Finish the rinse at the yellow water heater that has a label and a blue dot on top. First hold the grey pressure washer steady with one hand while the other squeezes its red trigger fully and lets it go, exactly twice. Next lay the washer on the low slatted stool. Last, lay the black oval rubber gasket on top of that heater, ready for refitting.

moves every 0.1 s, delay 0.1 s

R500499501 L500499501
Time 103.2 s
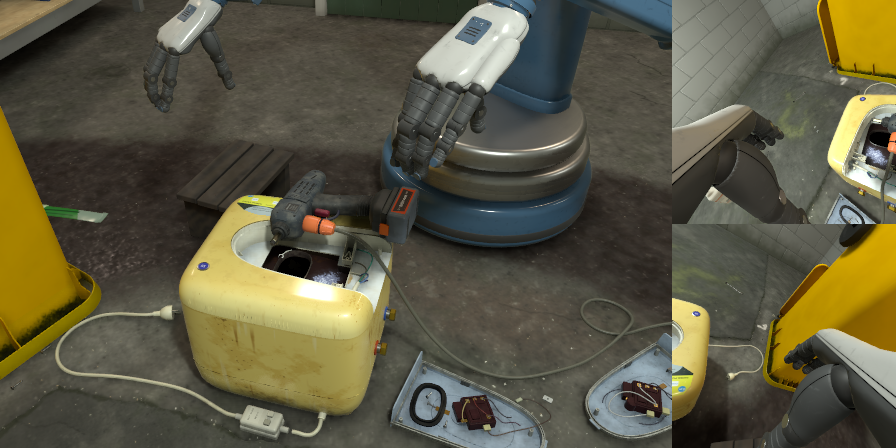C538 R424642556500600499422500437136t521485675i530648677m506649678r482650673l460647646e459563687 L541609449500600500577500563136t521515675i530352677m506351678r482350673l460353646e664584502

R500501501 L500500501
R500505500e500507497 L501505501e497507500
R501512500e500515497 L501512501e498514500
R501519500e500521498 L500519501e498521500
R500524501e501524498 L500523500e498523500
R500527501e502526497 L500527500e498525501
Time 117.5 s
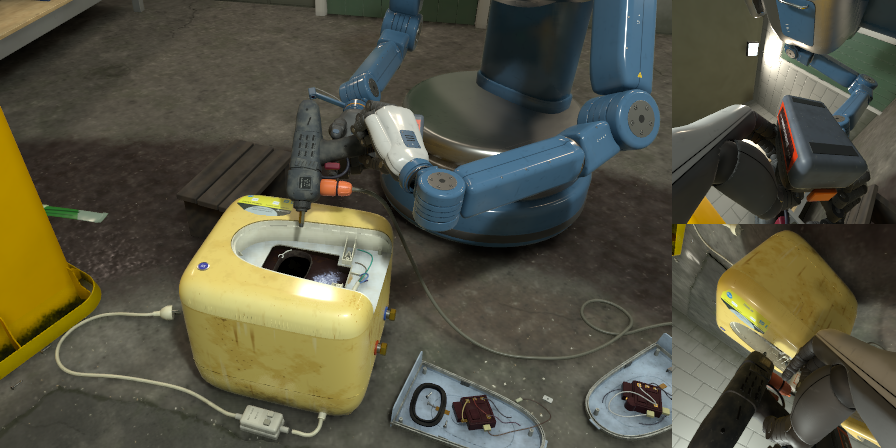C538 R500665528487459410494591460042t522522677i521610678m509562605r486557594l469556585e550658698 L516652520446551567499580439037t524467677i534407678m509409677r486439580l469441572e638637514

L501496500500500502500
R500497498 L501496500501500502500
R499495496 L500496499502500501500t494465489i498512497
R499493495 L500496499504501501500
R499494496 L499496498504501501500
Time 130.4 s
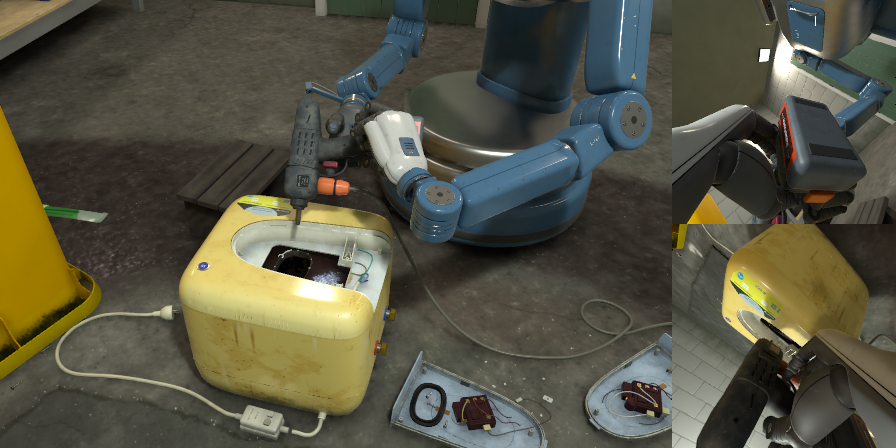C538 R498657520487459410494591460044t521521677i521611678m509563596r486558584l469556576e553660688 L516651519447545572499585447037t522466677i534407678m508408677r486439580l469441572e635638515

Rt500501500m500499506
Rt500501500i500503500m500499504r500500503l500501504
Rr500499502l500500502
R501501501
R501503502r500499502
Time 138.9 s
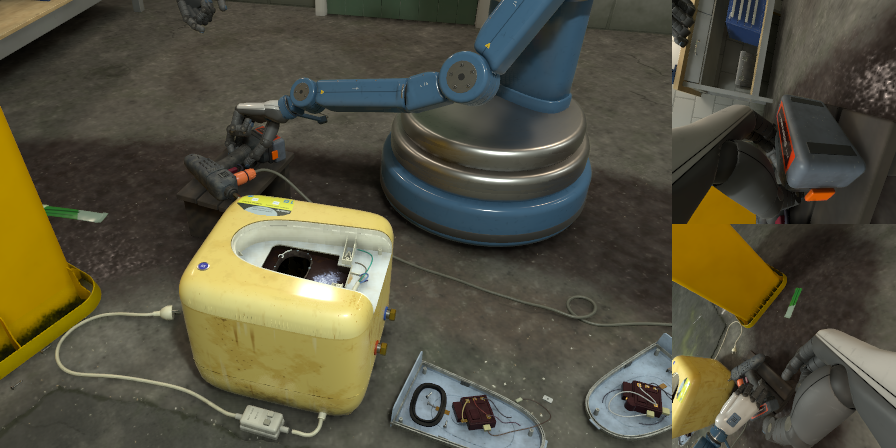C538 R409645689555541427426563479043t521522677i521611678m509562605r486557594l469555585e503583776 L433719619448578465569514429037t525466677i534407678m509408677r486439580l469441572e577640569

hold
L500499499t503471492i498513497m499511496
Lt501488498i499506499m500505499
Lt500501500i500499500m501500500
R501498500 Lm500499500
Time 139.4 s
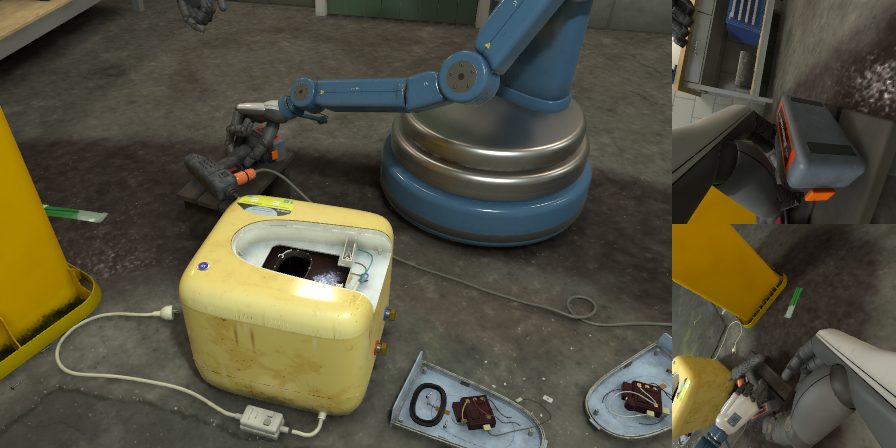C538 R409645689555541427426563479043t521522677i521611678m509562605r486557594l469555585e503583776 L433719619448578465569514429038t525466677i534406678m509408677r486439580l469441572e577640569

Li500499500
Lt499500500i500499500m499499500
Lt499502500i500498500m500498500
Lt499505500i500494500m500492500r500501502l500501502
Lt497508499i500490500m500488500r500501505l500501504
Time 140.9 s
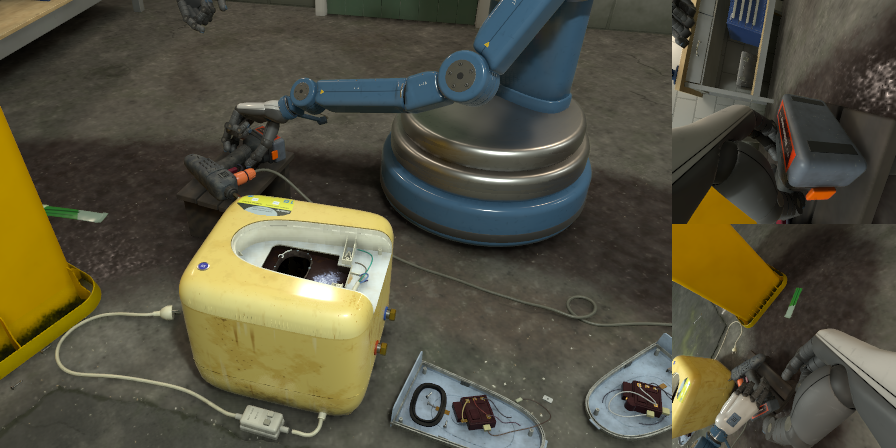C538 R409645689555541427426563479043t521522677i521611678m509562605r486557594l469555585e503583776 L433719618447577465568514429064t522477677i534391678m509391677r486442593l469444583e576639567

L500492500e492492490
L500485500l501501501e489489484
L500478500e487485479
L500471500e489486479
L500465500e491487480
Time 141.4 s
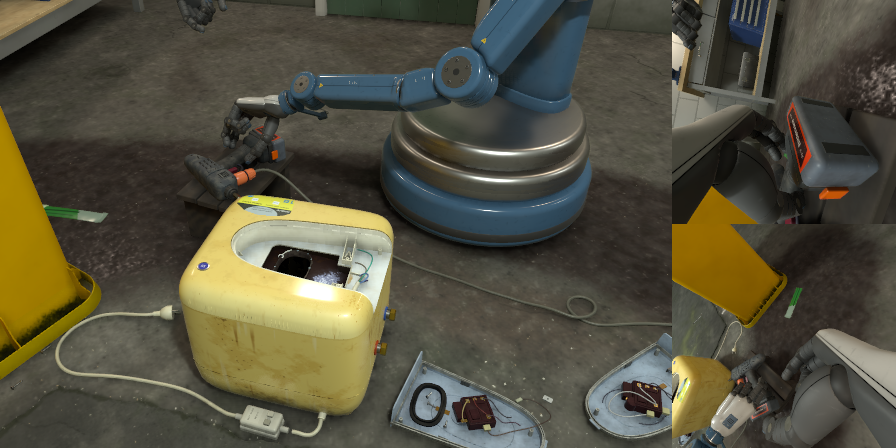C538 R409645689555541427426563479043t521522677i521611678m509562605r486557594l469555585e503583776 L433714618447577465568514429064t522477677i534391678m509391677r486443594l470445584e573635560

L500462500e492488481
L500466500e492490486
L500476499e494492491
L500486500e496495496
Le497498500
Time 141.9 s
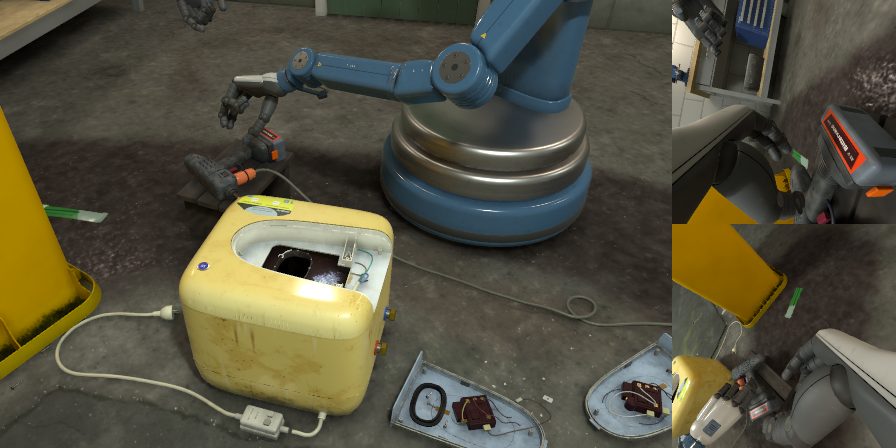C538 R409645689555541427426563479043t521522677i521611678m509562605r486557594l469555585e503583776 L433698618447577465568514428064t522477677i534391678m509391677r486443594l470445584e570631551

hold
hold
hold
hold
Li499499500
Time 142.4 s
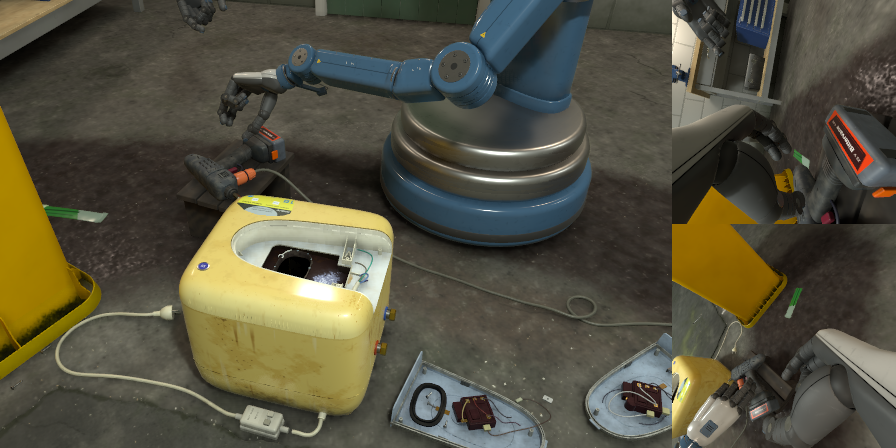C538 R409645689555541427426563479043t521522677i521611678m509562605r486557594l469555585e503583776 L433697618447577465568514429064t522477677i534391678m509391677r486443594l470445584e570630551

Lt499507501i498491502m499511496
Lt499520502i494479502m498535475
Lt500530501i491468500m499541452
Lt500530498i492471497m501533437
Lt500521497i493482496m502515458
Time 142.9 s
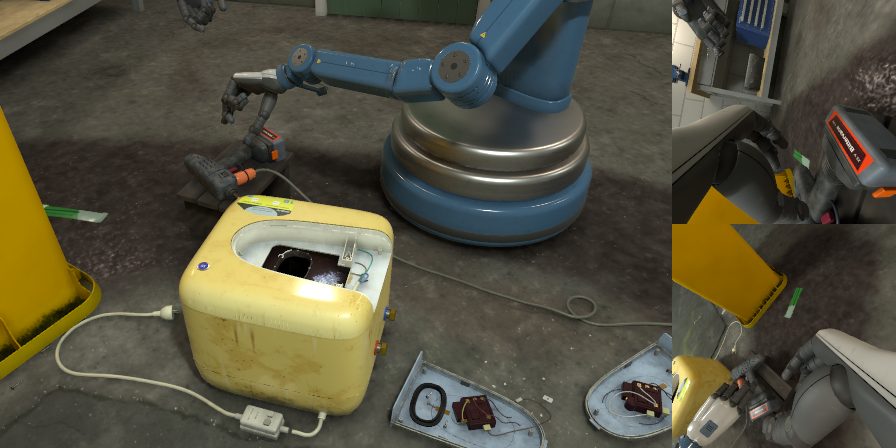C538 R409645689555541427426563479043t521522677i521611678m509562605r486557594l469555585e503583776 L433697618447577465568514429077t521495679i528369680m507425652r486443594l470445584e570630551

Lm501504478
Lm500500492
hold
L503498498t500497501i500503501
L508498494501499500500t500493501i500506501
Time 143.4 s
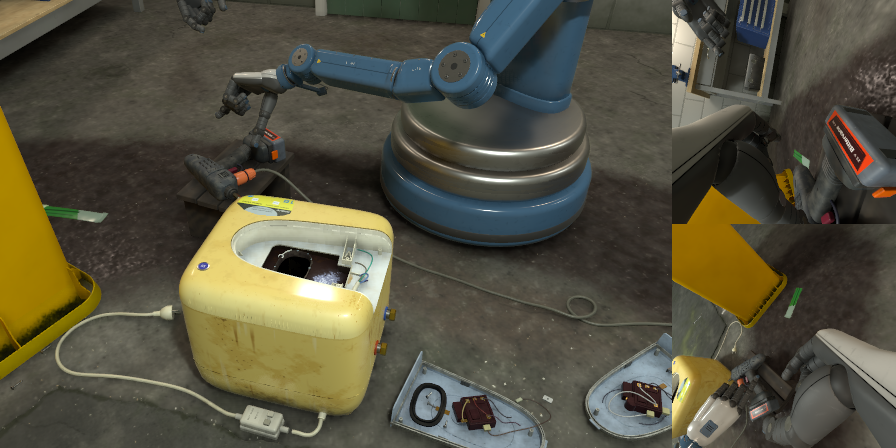C538 R409645689555541427426563479043t521522677i521611678m509562605r486557594l469555585e503583776 L433697618447577465568514429099t521516675i522353677m509438606r486443594l470445584e570630551

L517499488501498500500t500490501i500509501
L528500480501497499500t500489500i500510500
L537499473502496498500t500489500i500506498e529508471
L543499467502495498500t500489500i500503498e535507466
L546499465502495498500t500489500i500504499
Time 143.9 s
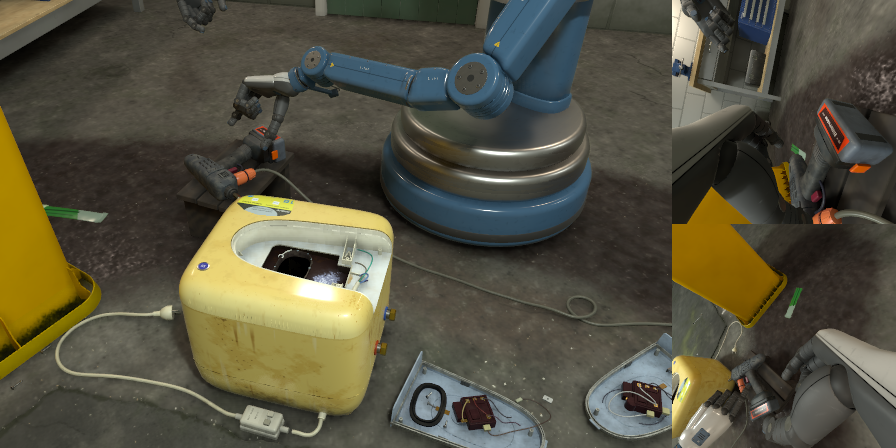C538 R409645689555541427426563479043t521522677i521611678m509562605r486557594l469555585e503583776 L444697611450579465571515431078t521502676i522368679m509438605r486443594l470445584e579634542

L548500465503495497500t500489500i500507500
L548499464503495497500t500489500i500510500
L548499464502495497500t500489500i500510500e542501470
L548500464502494497500t500490497i499511500e542499471
L548499464502494497500t500490492i500511495
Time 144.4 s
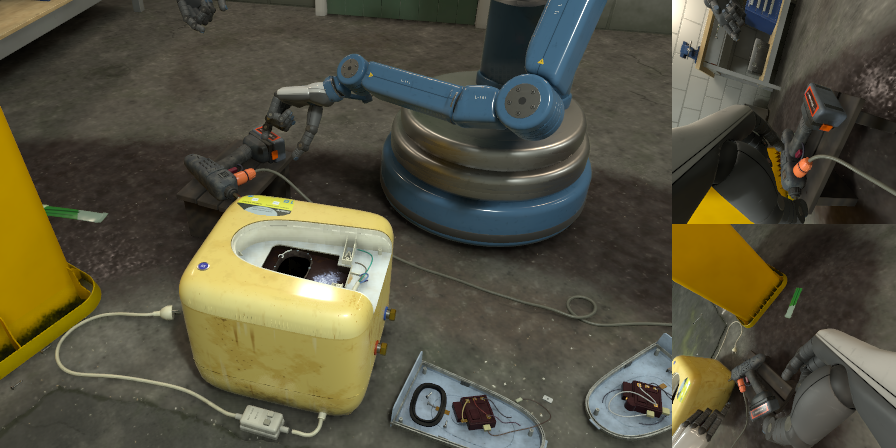C538 R409645689555541427426563479043t521522677i521611678m509562605r486557594l469555585e503583776 L468697594455582465577516438056t521485676i522379678m509438605r486443594l470445584e602636525

L548500464502494497500t501490486i500511489
L548499465502495497500t501493485i501510483
L548500465502495497500t500497492i502509483e544490476
L548499464502495497500t501496491i502509489e544487476
L548500464502494497500t501494495i502509496e545485478
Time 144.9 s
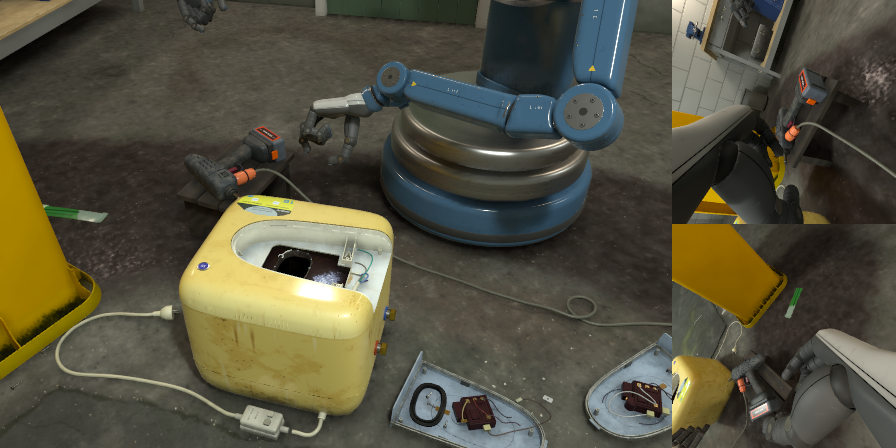C538 R409645689555541427426563479043t521522677i521611678m509562605r486557594l469555585e503583776 L492696576461586466583515446032t522471660i522397661m509438605r486443594l470445584e626634511

L548500464502494496500t501491495i501510499
L548500464502495497500t501490499i501506500
L548499464502495497500i500505500
L549500464503495497500t501495500i500504500
L549500465503494497500t500499500i500504500e545473483
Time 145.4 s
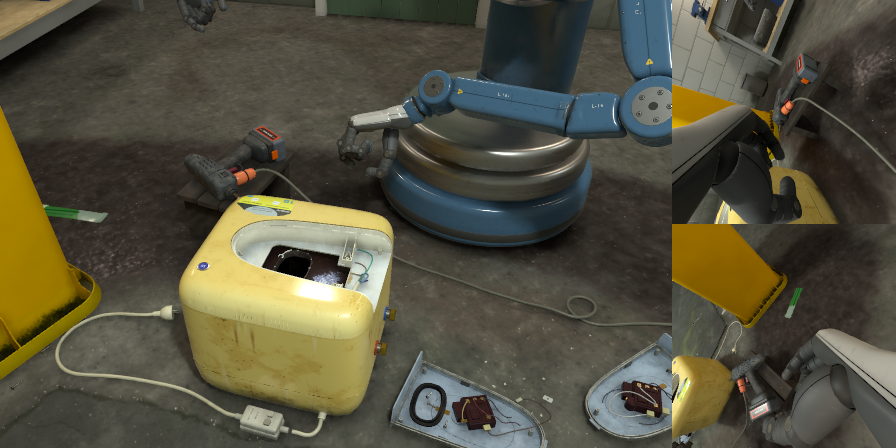C538 R409645689555541427426563479043t521522677i521611678m509562605r486557594l469555585e502583776 L517696558468589466588514454015t524459655i525409657m509438605r486443594l470445584e651625501

L548500464502494497500t500499500
L548500464502495497500t500498500
L548500464502495497500t500499500
L548500463503495497500t501498499i501504499r500500499l500500499
L546502462503494497500t500500499i500501500r500501500l500500501
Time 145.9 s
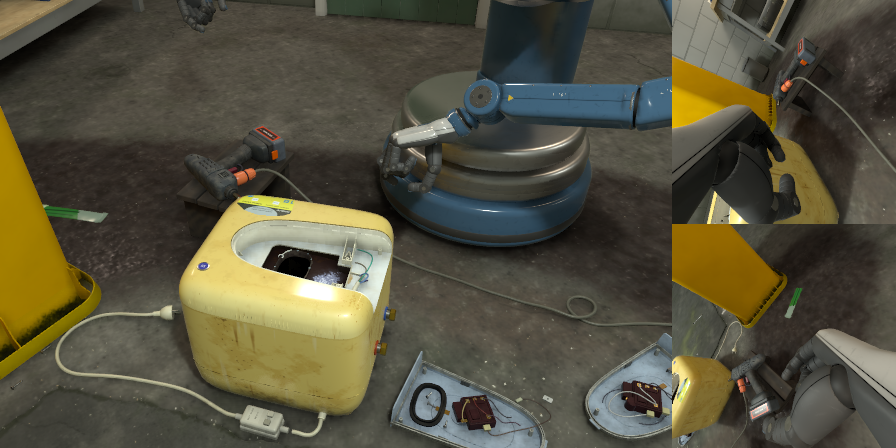C538 R409645689555541427426563479043t521522677i521611678m509562605r486557594l469555585e502583776 L542696540475592468592512463010t524457655i525412657m509438605r486443594l470445584e675610494

L544505459503494497500t500499499i500501499l500500501
L540507457503493497500t500498500i500499500r500500501l500500501e527465493
L535511453503493497500
L529514450504492497500
L523519448504492497500
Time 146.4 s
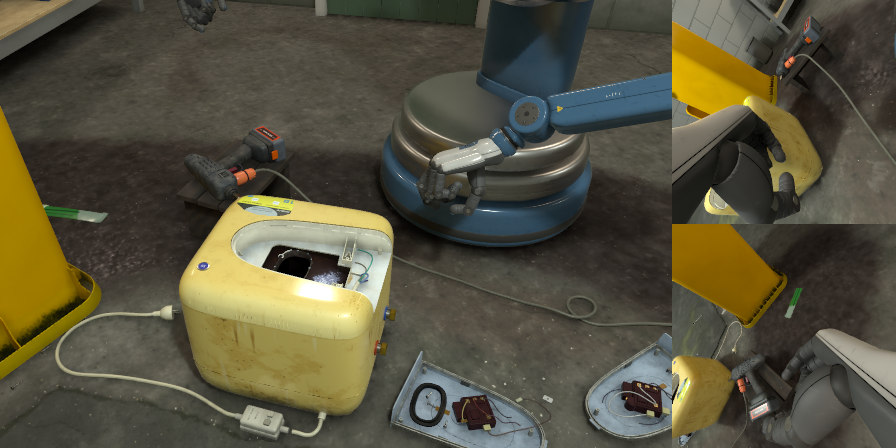C538 R409645689555541427426563479043t521522677i521611678m509562605r486557594l469555585e502583776 L563699519483594472596510473008t525455654i525413656m509438605r486443594l470445585e692592490

L517521447504492497500
L511524447504491497500
L505525447504491498500
L499528448504491498500
L495529448503492498500
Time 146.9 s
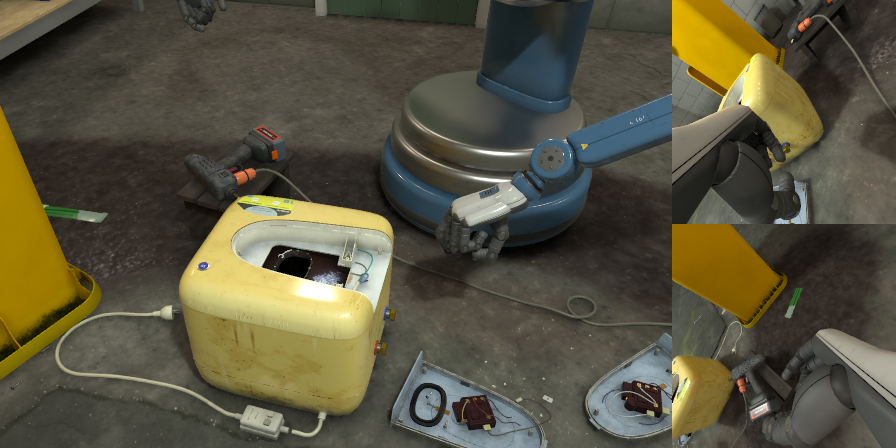C538 R409645689555541427426563479043t521522677i521611678m509562605r486557594l469555585e502583776 L571711493491597478599507489007t525454654i525413656m509438605r486443594l470445585e693587489

L493529449503491498500
L493529450504491498500
L492530450504491498500
L491530450503492498500
L491531454503492498500
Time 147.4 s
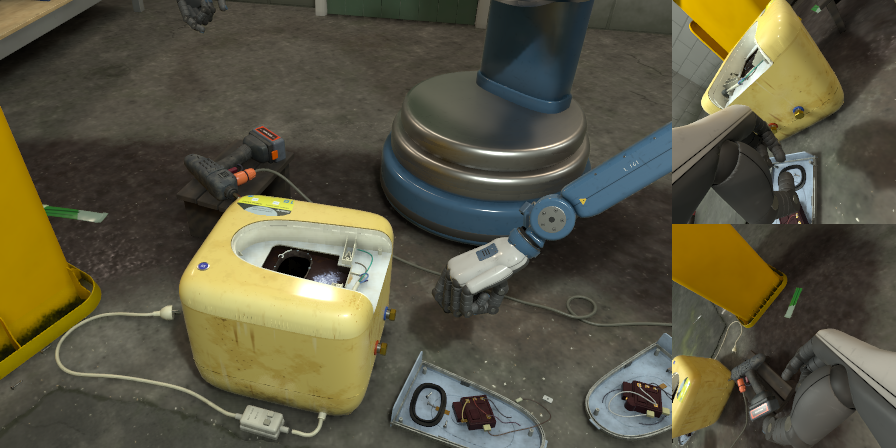C538 R409645689555541427426563479043t521522677i521611678m509562605r486557594l469555585e502583776 L568727467498599485600503504007t525454654i525413656m509438605r486443594l470445585e678591484

L491532460502493499500
L490535470501495499500
L489536482501497499500
L487535493
L488532501
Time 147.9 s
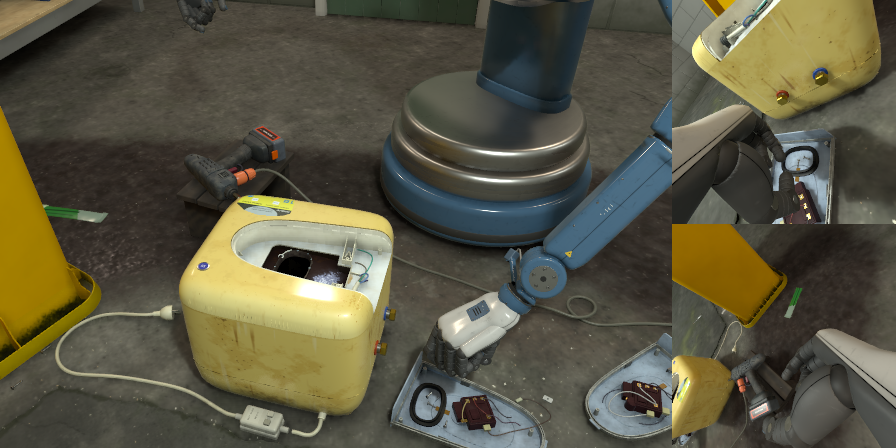C538 R409645689555541427426563479043t521522677i521611678m509562605r486557594l469555585e502583776 L563744449501600490599500515007t525454654i525413656m509438605r486443594l470445585e654596480

L492527505
L495518504
L498509503
hold
hold
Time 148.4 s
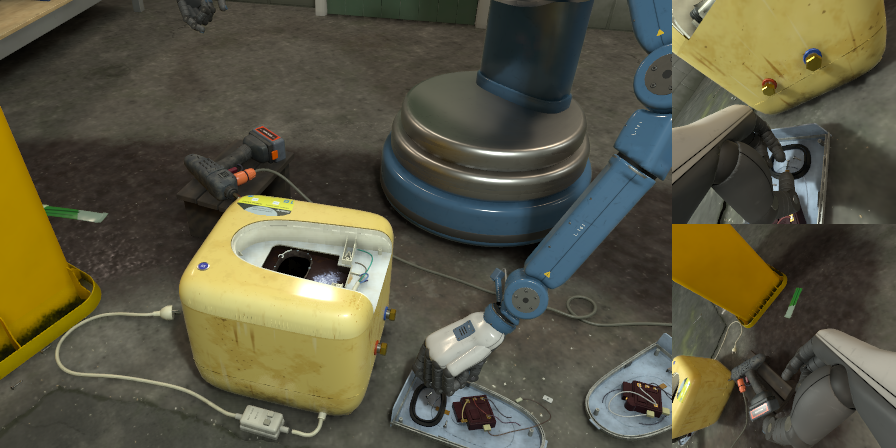C538 R409645689555541427426563479043t521522677i521611678m509562605r486557594l469555585e502583776 L559756449502600490599500515007t525454654i525413656m509438605r486443594l470445585e644605484

L501500501
hold
hold
L500500501
hold
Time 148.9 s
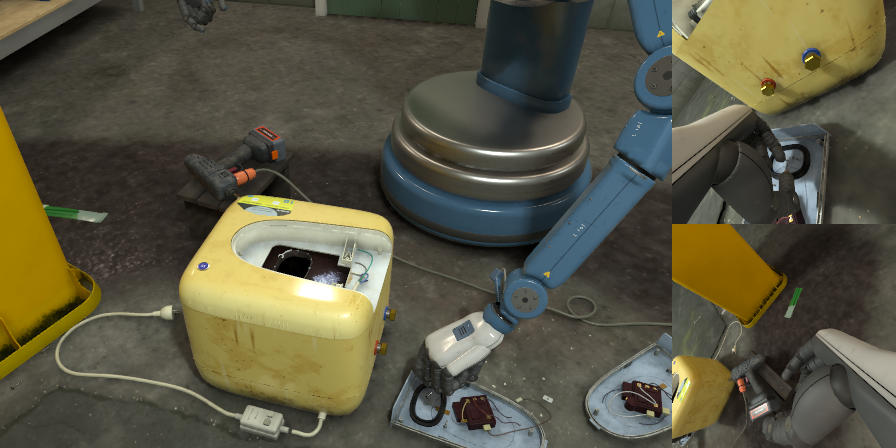C538 R409645689555541427426563479043t521522677i521611678m509562605r486557594l469555585e503583776 L559756449502599490599500515007t525454654i525413656m509438605r486443594l470445585e644605485

L500500500
hold
hold
L500506501500499500500
L500513501
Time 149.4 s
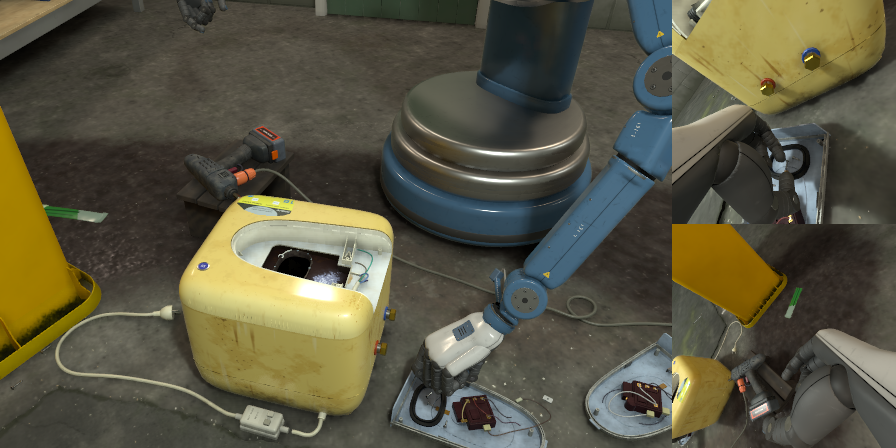C538 R409645689555541427426563479043t521522677i521611678m509562605r486557594l469555585e502583776 L559756449502599490599500515007t525454654i525413656m509438605r486443594l470445585e644606485

L500518501
L499517500
L500516500
L500513500
L500511500
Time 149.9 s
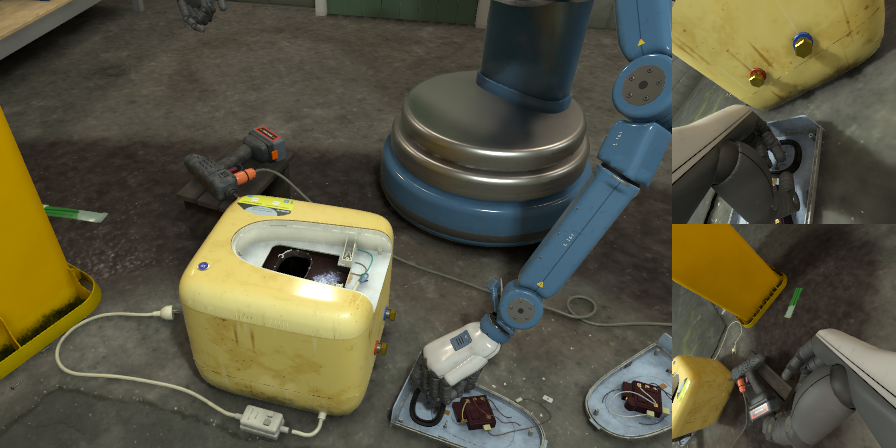C538 R409645689555541427426563479043t521522677i521611678m509562605r486557594l469555585e502583776 L559764449502600490599500516007t525454654i525413656m509438605r486443594l470445585e638612489

L500510501
hold
hold
L501503501i499498502
hold
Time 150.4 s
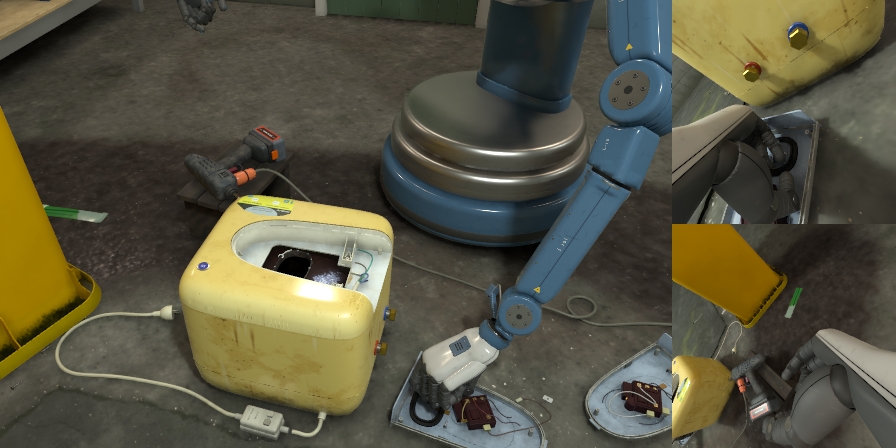C538 R409645689555541427426563479043t521522677i521611678m509562605r486557594l469555585e502583776 L559768449501599490599501516007t525454654i526414655m509438605r486443594l470445585e635615491

Lt500499500i499499502
L501502501t500496500i500502502
L501501501t500495500i500503502
Li500503501
L501501501t499497500i500504501
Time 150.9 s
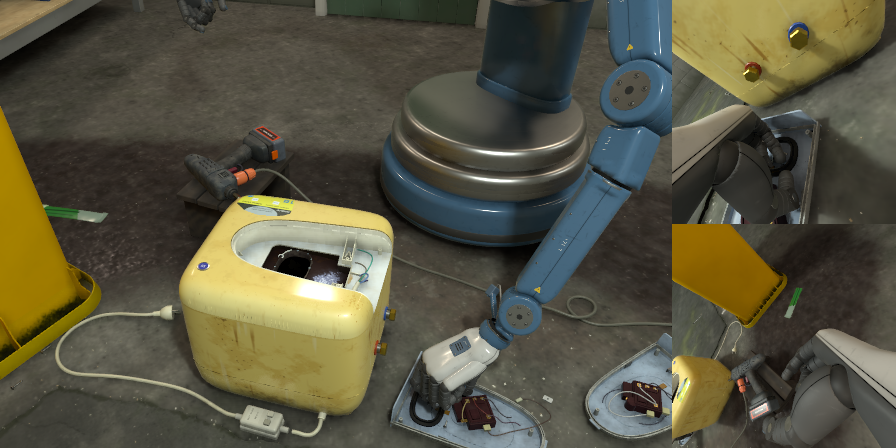C538 R409645689555541427426563479043t521522677i521611678m509562605r486557594l469555585e502583776 L559767449501599490599501516002t525451654i526417656m509438605r486443594l470445585e635615491

Lt499497500i500504500
Lt500497500i501504500
Lt500496500i500501500
Lt500500499i500501499r500500499l500500499
Lt500498498i500504498m500500497r500500496l501499497
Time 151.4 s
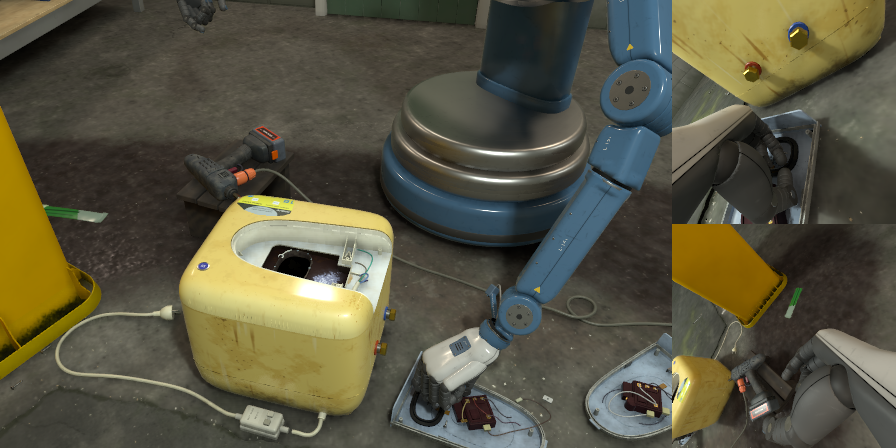C538 R409645689555541427426563479043t521522677i521611678m509562605r486557594l469555585e502583776 L559767449501599490599500516000t524447655i526419657m509438605r486443594l470445585e635614491

Lt501498498m500500495l501499496
Lr500500496l501499496
L501500501m500500495r500500496l501499496
L501497501m500500496r500500496
L501493501m500500496r500500496l500499497
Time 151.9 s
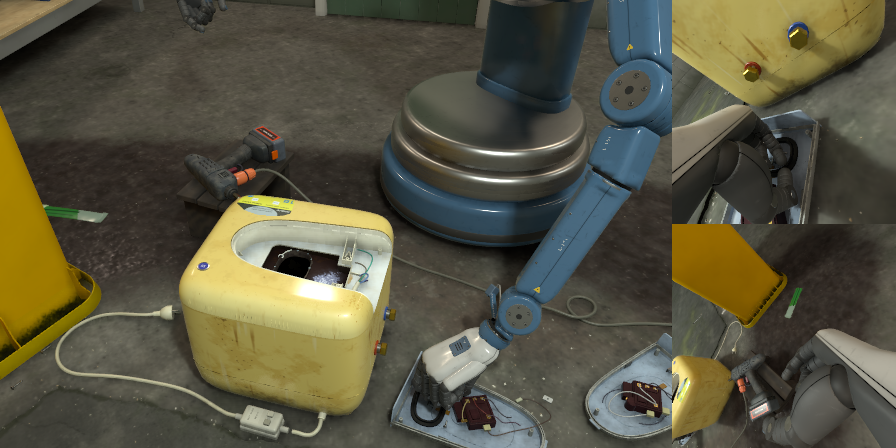C538 R409645689555541427426563479043t521522677i521611678m509562605r486557594l469555585e502583776 L559767449501599490599500516000t524448654i526420656m509438600r486443589l470443580e635614491

L500487500m500500496r499499496l500500497
L500482500m500500496r499499496l500499497
L500475500
L500468501m500499497r500498498l500499498
L500461501500501500500
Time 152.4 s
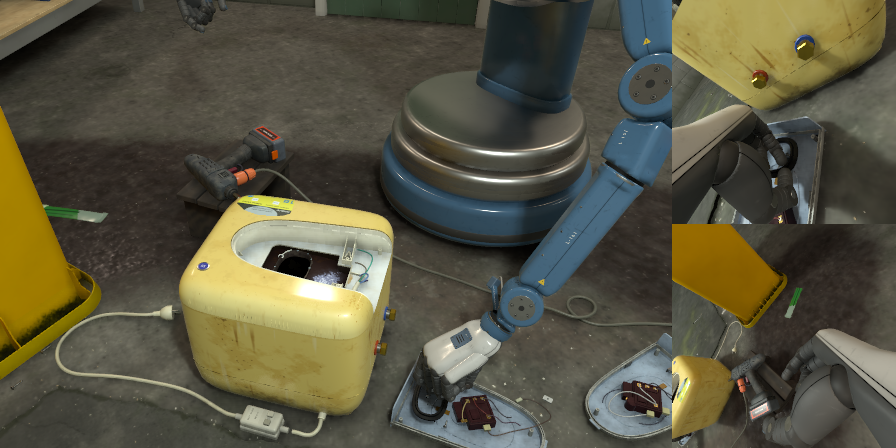C538 R409645689555541427426563479043t521522677i521611678m509562605r486557594l469555585e503583776 L559761449502599489599500516000t524448654i526420656m509438593r486442583l469442575e642609487

L500458503500503500500
L498456505501506501500
L496454506501509501500
L497454507502511500500
L498455509502512499500
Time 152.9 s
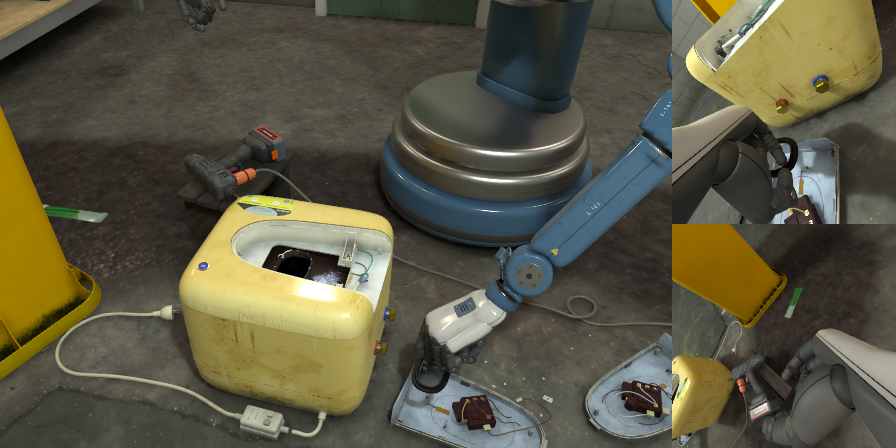C538 R409645689555541427426563479043t521522677i521611678m509562605r486557594l469555585e503583776 L558739450500599488600501508000t524448654i526420656m509437591r486441582l469441574e652593478

L498456508502512499500e484447480
R501498501 L498456508501512499500e484449483
L498454509502513499500e483448485
L495448507502514500500e484447487
R501499500 L498451507502514499500e487448491
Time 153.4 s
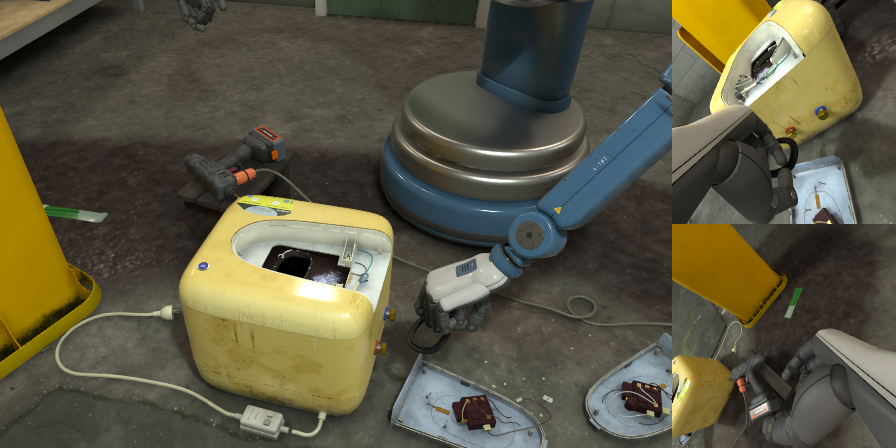C538 R409645689555541427426563479043t521522677i521611678m509562605r486557594l469555585e503583776 L556717454498599488599501488000t524448654i526420656m509437591r486441582l469441574e650568470

R501499499 L497453507501513498500e487454493
L497453507501513498500e490456495
L496454508502513499500e493463497
L492452510502515499500e498466499
L487451514501517498500e497470500
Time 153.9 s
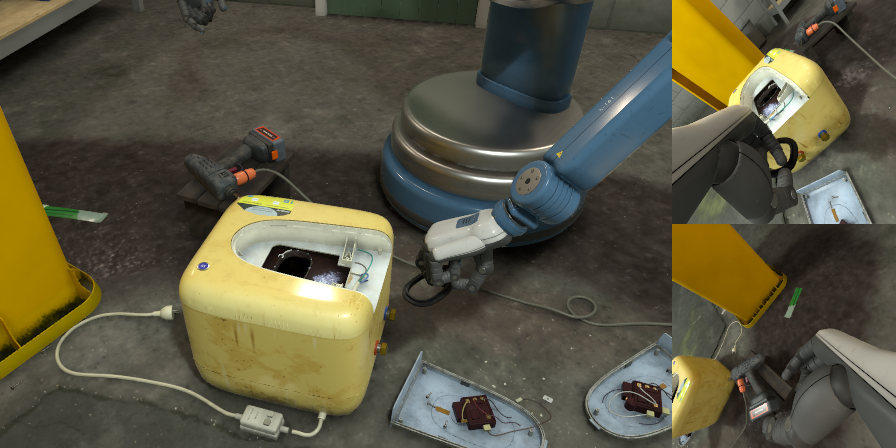C538 R409645689555541427426563479043t521522677i521611678m509562605r486557594l469555585e503584776 L554693459495599489594501465000t524448654i526420656m509437591r486441582l469441574e649546467

L479456519501518498500e492479500
L473464522501519499500e484492499
L465475527501520499500e478504499
L459484529501520499500e472516498
L456495532501518499500e466524500
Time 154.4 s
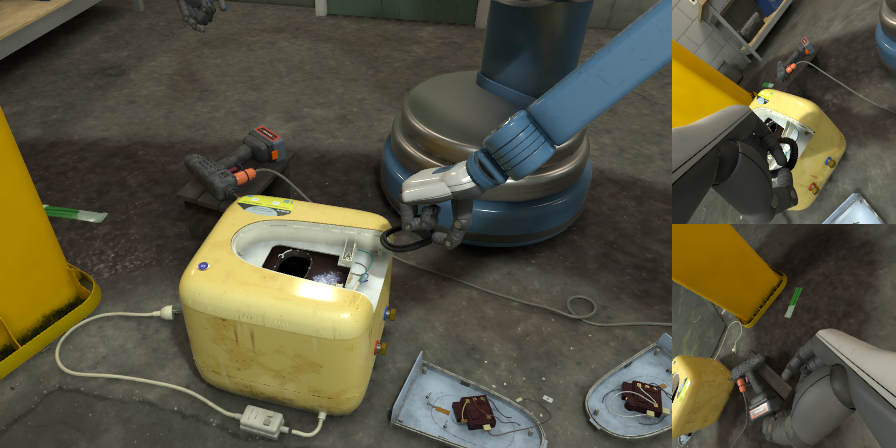C538 R409645689555541427426563479043t521522677i521611678m509562605r486557594l469555585e503583776 L542673469492599491578500438000t524448654i526420656m509437591r486441582l469441574e646538467

L455499532501517500500e464529501
L455504533501517500500e457530503
L454504531500516501500
L454503532500516501500
L454503532500516501500
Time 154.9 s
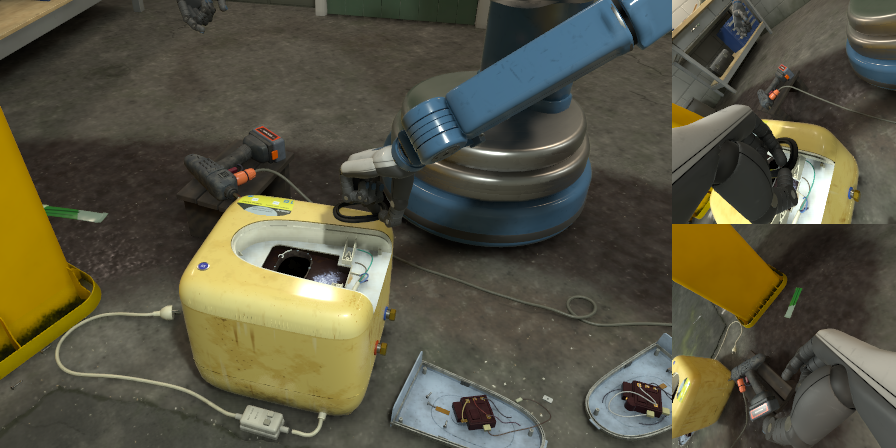C538 R409645689555541427426563479043t521522677i521611678m509562605r486557594l469555585e503584776 L519673485492600494555500416000t524448654i526420656m509437591r486441582l469441574e626550467

L454504532500516501500
L455505531500516501500
L463510527500513501500
L473517520500510501500
L486520510
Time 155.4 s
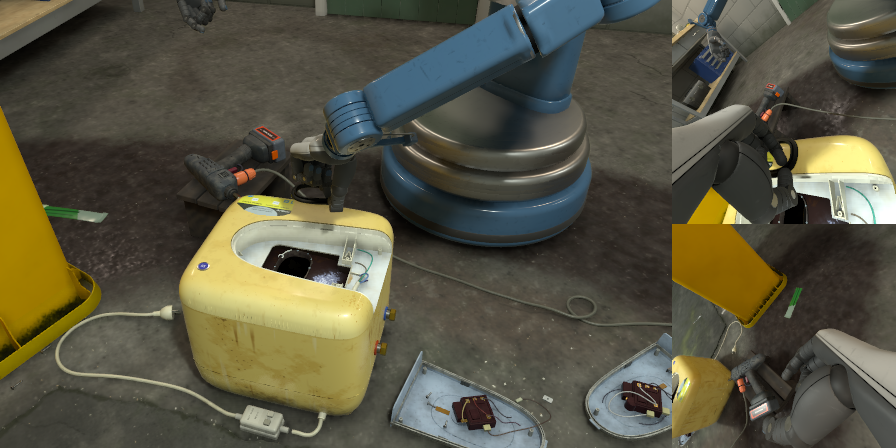C538 R409645689555541427426563479043t521522677i521611678m509562605r486557594l469555585e503583776 L496676501490599497530500405000t524448654i526420656m509437591r486441582l469441574e599558475

L495518503
R501498500 L500510500
L501503499
hold
hold
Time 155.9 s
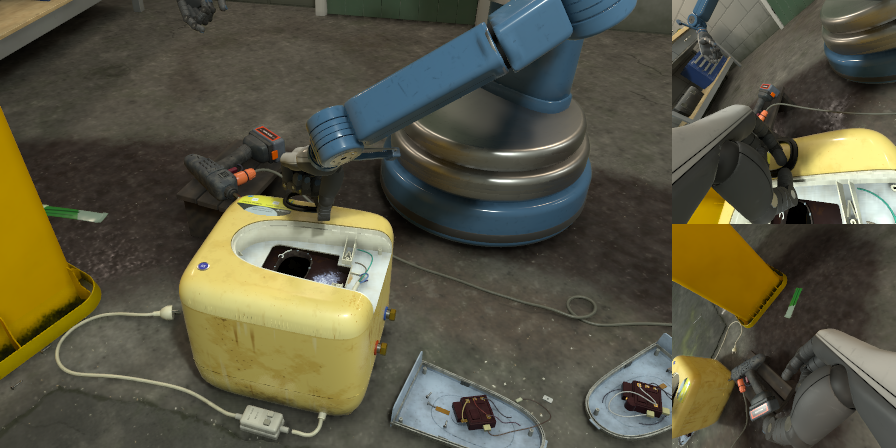C538 R409645689555541427426563479043t521522677i521611678m509562605r486557594l469555585e503583776 L492684504490599497526500403000t524448654i526420656m509437591r486441582l469441574e593564478

L501499500
L501499500500501500500
R501498500 L501501500
L500505500
L500509500
L500510500
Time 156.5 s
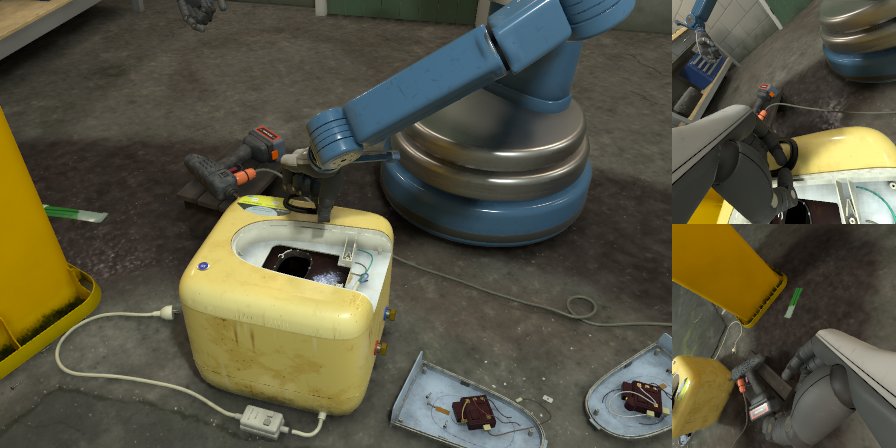C538 R409645689555541427426563479043t521522677i521611678m509562605r486557594l469555585e503583776 L492686504490599498525500403000t524448654i526420656m509437591r486441582l469441574e593565479

L501510500
L501510501
L501509501
hold
hold
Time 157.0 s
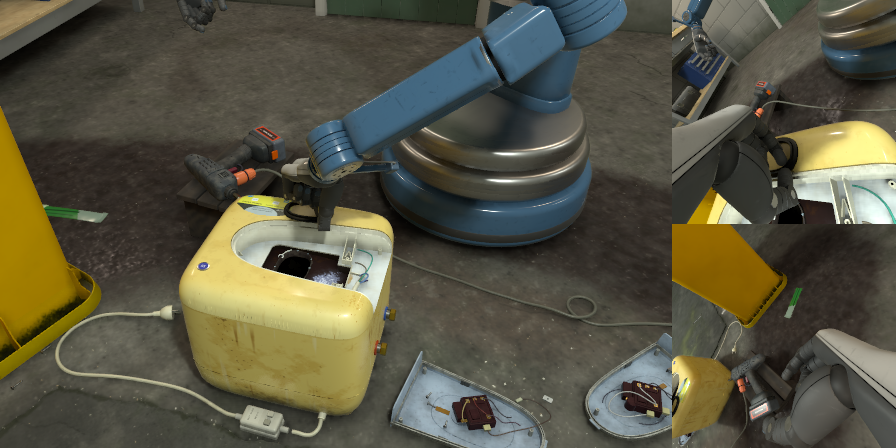C538 R409645689555541427426563479043t521522677i521611678m509562605r486557594l469555585e503583776 L492691504490599498525500403000t524448654i526420656m509437591r486441582l469441574e591569480

L501500499
hold
Lt500498499i501502499
Lt500499500i500501500
Lt500501500i500499500
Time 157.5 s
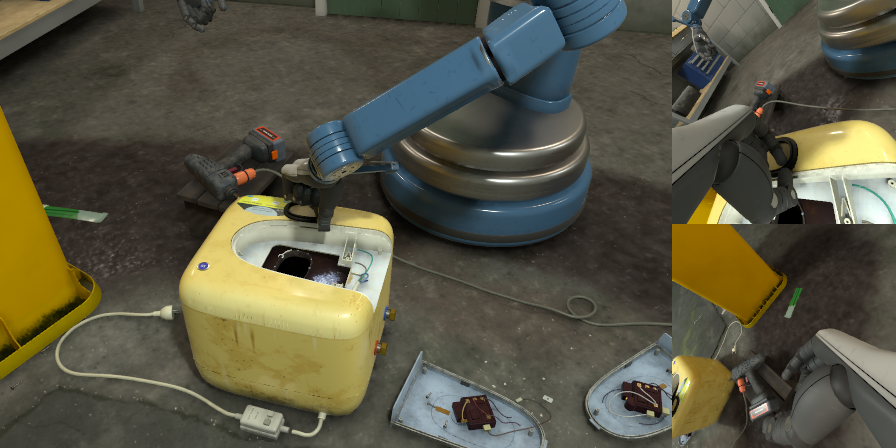C538 R409645689555541427426563479043t521522677i521611678m509562605r486557594l469555585e503583776 L492691504490599497525500403000t524448654i526420656m509437591r486441582l469441574e591569480

hold
Lt500502500i500498500
Lt500502500
Lt500505500i499495500
Lt500507500i498490500m500501506r500502504l500501502
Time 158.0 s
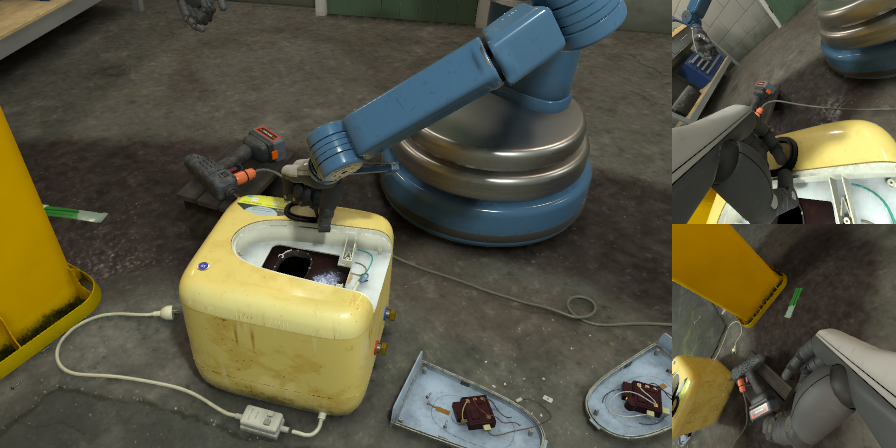C538 R409645689555541427426563479043t521522677i521611678m509562605r486557594l469555585e503583776 L492691504490599497525500403001t524450654i526419656m509437591r486441582l469441574e591569480

Li498489501m500500509r500502506l500500504
Li498491501m500501510r500501505l500500505
Li499494501m500500508r500500503l500500505
Lt500500501m500500503r500500503l500501502
Li499498501m500500503l500500502
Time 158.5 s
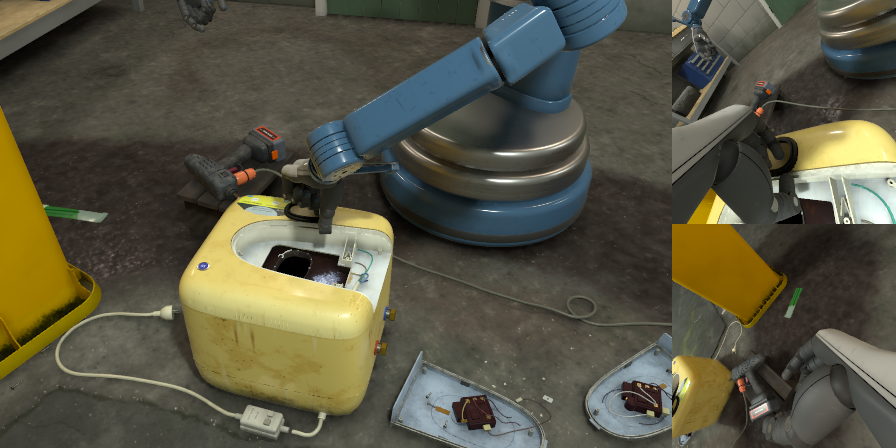C538 R409645689555541427426563479043t521522677i521611678m509562605r486557594l469555585e503583776 L492691504490599498525500403013t524457654i524407656m509438603r486442588l469442580e592569480

Li499500501r500500503l500500502
Li500501501r500500503
Li500502501r500500503
Li500502501l501501501
Li500502501
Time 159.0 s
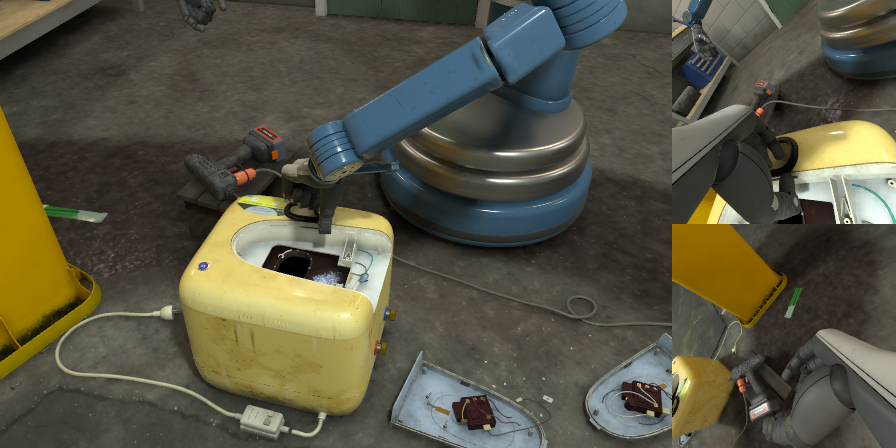C538 R409645689555541427426563479043t521522677i521611678m509562605r486557594l469555585e503583776 L492691504490599498525500403012t524456655i524408657m509438605r486443593l469442582e591569480

L501498499i500503501r500500501
L501491499l501501501
L500483499
L500474500i500501499
L504469502l500501501
